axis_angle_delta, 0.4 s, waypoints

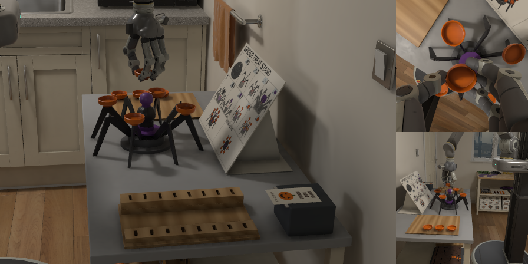R 516 57 218, 2 -1 -100, 58 -81 2, 50, tips 0 -39 175, 30 15 178, 0 35 178, -30 19 178. Base. Camera 263 -1825 781, 20 91 -37, 98 -21 3

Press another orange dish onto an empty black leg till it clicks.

position: 1.8 -11.8 0.5; rotation: 0.35 0.93 0.09 1.2; gripper: 3.6; thumb: 0.0 3.0 -0.9; index: 0.0 -1.6 -0.6; middle: 0.0 -1.7 -0.4; ring: 0.0 -1.5 -0.5
base: 0.0 0.0 -0.1
